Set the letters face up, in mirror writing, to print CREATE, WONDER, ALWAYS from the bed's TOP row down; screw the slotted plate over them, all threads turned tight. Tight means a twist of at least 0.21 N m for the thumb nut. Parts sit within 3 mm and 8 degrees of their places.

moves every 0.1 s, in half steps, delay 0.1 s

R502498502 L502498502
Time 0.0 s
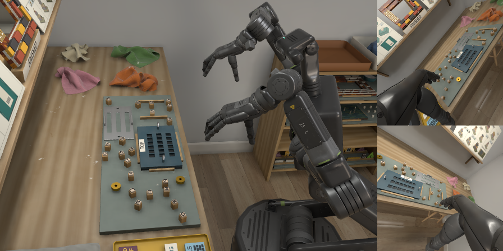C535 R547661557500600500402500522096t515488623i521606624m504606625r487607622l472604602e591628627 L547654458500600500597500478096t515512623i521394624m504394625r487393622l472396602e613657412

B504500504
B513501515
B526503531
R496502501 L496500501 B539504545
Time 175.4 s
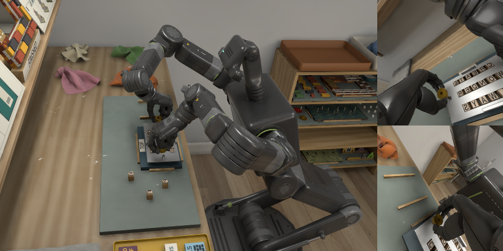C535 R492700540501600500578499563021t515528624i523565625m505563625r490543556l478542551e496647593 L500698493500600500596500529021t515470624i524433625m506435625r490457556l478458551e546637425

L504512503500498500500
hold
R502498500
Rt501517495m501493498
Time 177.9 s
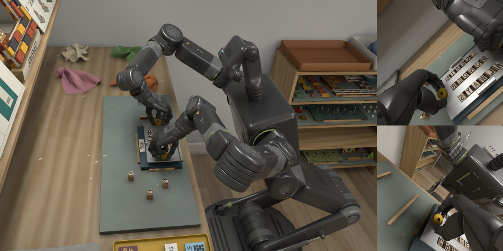C535 R492704539500600501599500516019t514529624i524565625m506563625r490543556l478542551e497648601 L501704493501600500600499493019t515469624i524434625m507436625r490457556l478458551e549646415

R500498502498618500500 L502498502500598502500
R502498502498616502500 L500498502500596500500
R502498502500608502500 L500498502500596500500e476582486
R502498502498604500500 L500498502500600502500e456596496
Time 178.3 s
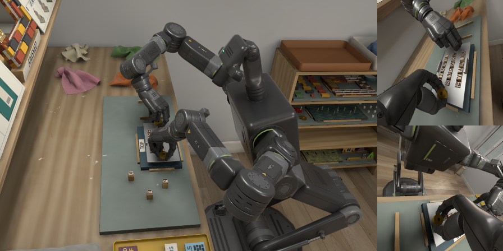C535 R492704539500600501579501439019t515529624i523565625m505562625r490543556l478542551e501653621 L500704493501600500573500432019t514469624i523434625m505436625r490457556l478458551e554659406

R502498502500600500500 L500500500500602500500
R502498502500604500500e563460546 L500500502500606500500
R502498500500604502500 L502498502500608500500
R504498501500600502500e568420504 L502498502500610502500
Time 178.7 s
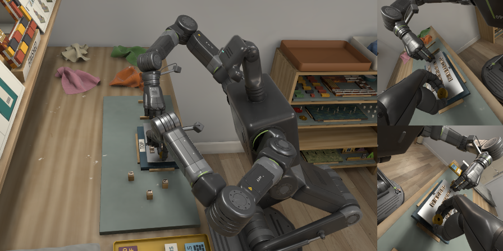C535 R492704539500600501518501402019t515529624i523565625m505562625r490543556l478542551e513648634 L500704493501600500512500401019t515469624i523434625m505437625r490457556l478458551e544673408

R504498501498592500500 L502500502500608500500
R504498501500582500500e547428474 L502500502500606500500e429504571
R504498501500572500500e520462477 L502498502498602502500
R504498501500570500500e502480478 L502498502498600502500
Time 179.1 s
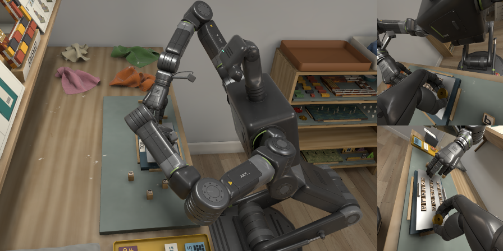C535 R492704540500600500456500410019t515529624i523565625m505562625r490543556l478542551e526633633 L500704493501600501442501419019t515469624i523434625m505437625r490457556l478458551e530677419

R502498500500574500500e489484472 L502498502498598502500e451482571
R502498500502582500500e475488459 L502498500500598500500e466454565
R502498500502598500500e456492439 L504498501498604502500e480412566
R502498498500604500500e440498424 L504498501498604502500e496384566
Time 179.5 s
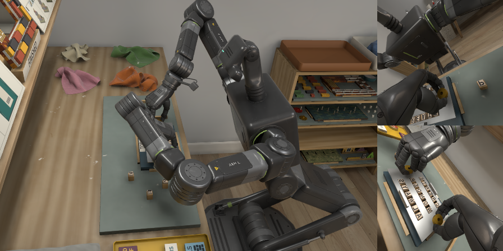C535 R492704540500600500418500443019t515529624i523565625m505562625r490543556l478542551e525629628 L500704494500600501403500475019t515469624i523434625m505436625r490457556l478458551e520672433

R502498498500594500500e436508426 L504498501500592502500e507390562
R502498498500572502500e444516439 L502498500500570500500t502468487e510422548
R502498498500540500500 L502498498500540500500
R502498500500514500500t503532487i498480493m500486494
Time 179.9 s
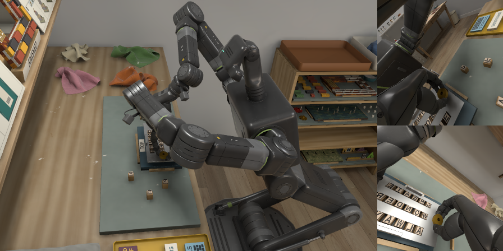C535 R492704540500600500400500503019t515529624i523565625m505562625r490543556l478542551e514630614 L500704494500600500407500537019t515469624i523434625m505437625r490457556l478458551e521652445

hold
hold
hold
hold
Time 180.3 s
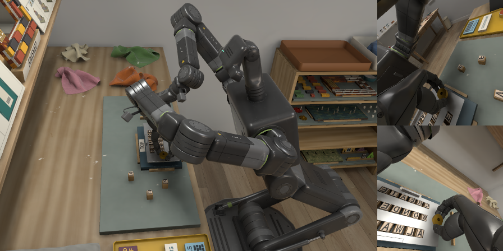C535 R492704540500600500400500509019t515529624i524564625m505562625r490543556l478542551e513631613 L500704494500600500409500542019t514470624i523434625m505436625r490457556l478458551e521651445

R502498498
R503498496
hold
hold
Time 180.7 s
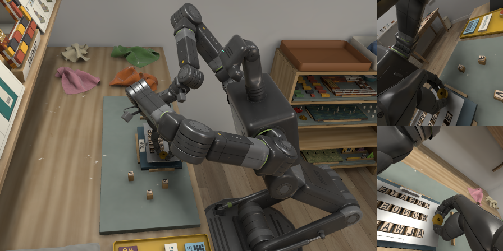C535 R492704540500600500400500509019t514529624i524564625m505562625r490543556l478542551e513631612 L500704494500600500409500542019t514469624i523434625m505436625r490457556l478458551e521651445

Rt504531488i496482494m500487494 Lt502470487m500513494
R503498496t502516495i498491497m500493497e490510498 L502498498500502500500t501485496i499509498m500506498
R501498496500502500500t501500500i501500500m500499500e484516497 L503498496t500501500i500499500m500500501
R501498496t500499500i501501500m500501500e484518499 L503498496500502500500m500499500
R501498496500502500500t500499500i501502500m500501500e486516500 L503498496t500501500i500498500m500498500e502494500
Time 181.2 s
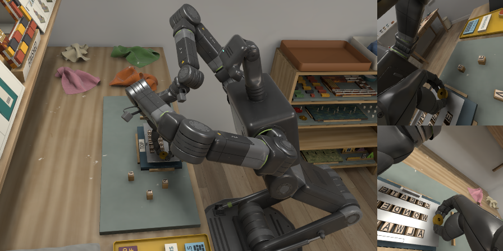C535 R492704540500600500400500509021t513528624i524565626m505563625r490543556l478542551e511632612 L500704494500600500410500543021t514471625i523433625m505436625r490457556l478458551e521651445

R501496496500502500500t500499500i500502500m500502500e486516500 L503496496500502500500t500501500i500498500e504492503
R502494498500498500500t501497500i500503500m500503500e485520505 L502494498500498500500t500502500i500497500m500497500e506492501
R502494498500474500500t502494500i500505500m501507500r500499502l500500502e486536532 L502494498500474500500t501507499i500495500m500494499r500500503l500500502e505498493
R502496500500446500500t502495500i499504500m501508499r500498506l500499503 L502496500500446500500i500497500m501495500r500502506l501502505
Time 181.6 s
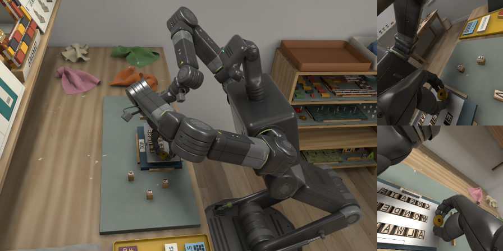C535 R492704539500600500401500510026t513525624i525567626m505566626r490543556l478542551e509635613 L500704493500600500410500543027t514474625i523431625m505433625r490457556l478458551e521650446

R502498500500416500500t501498500m501504500r500498504l501497504 L502496498500416500500t501504500i500499500r500501504l500501503e518498465
R504498501500398500500m501501500r500498507l501498505e519570599 L504498501500398500500t501500500r500502505l501502505
R504498501500394500500t500501500l500500503 L502496500502388502500t500499500r500501504l500501504
R504494501498398502500t500501500r500499505l500500503 L502496498502384502500r500502503e543516420
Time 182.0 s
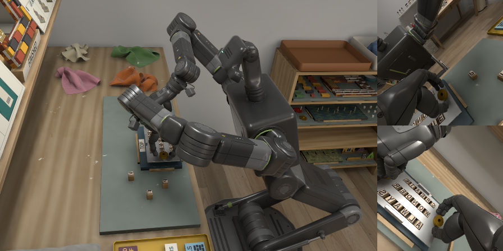C535 R492704539501600501409501460035t515521624i524571626m506572625r490541561l479539555e510647628 L500704493500600499400500493036t515479624i523428625m506428625r490458561l478460555e525649439

R502498498498408500500r500500502 L502500498502382500500r500500502e545546406
R500498498498414500500l501499502 L502500498502380500500r500500502l500500501e555550404
R500500498500412500500e484560511 L502498498500382500500
R502496500500404502500 L502496498500380500500
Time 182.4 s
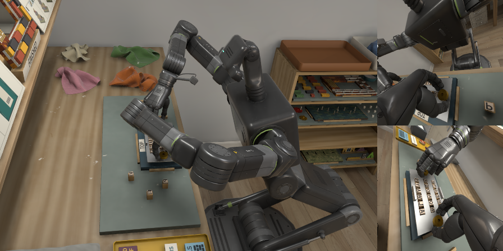C535 R493704539501600500452501412034t515522624i524571626m506572625r490540566l478539558e512658639 L500704494500600499437499422035t515478624i523428625m506428625r490459565l478461559e535654422

R504498503500394500500e456568474 L504496501500380500500e588468449
R502500502500386500500 L504498501502380500500
R500500500500390500500 L502498500502392502500e577440489
R500498498500398502500 L502498500502402502500
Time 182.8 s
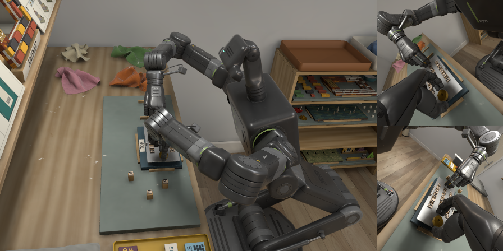C535 R493704539501600501521500402034t515522624i524571626m506572625r490540566l479539559e505671635 L500704493501600499515499401035t515478624i523428625m506428625r490459566l478461559e552649412

R502496500500408502500 L502496500500410502500e558406539
R502498500500416500500 L502496502500422500500
R502498502500422500500e467502435 L504498503500430500500e525438543
R502500500500422500500e473490434 L502500500500434498500e502472525
